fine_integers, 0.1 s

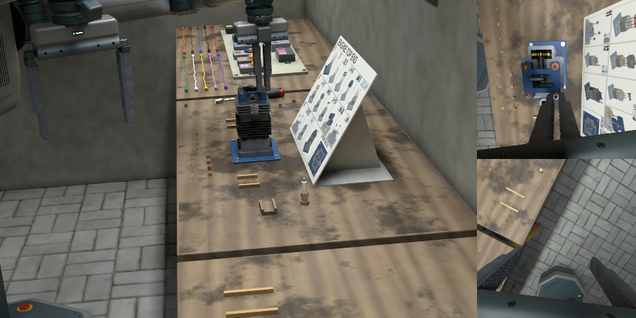R 732 -405 348, 0 1 -100, -64 -77 0, 128. L 698 365 192, 0 0 -100, 80 60 0, 9. Base. Camera 1492 -1371 734, -42 83 -36, 90 43 -6
73159,-40459,34840,-29470,10742,36,12800,69830,36469,19245,-13988,-28113,-17,916,0,0,0

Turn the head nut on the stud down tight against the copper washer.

73177,-40439,34826,-29472,10743,31,12800,69527,36375,19246,-21989,-22413,-8,12,-4,0,-4
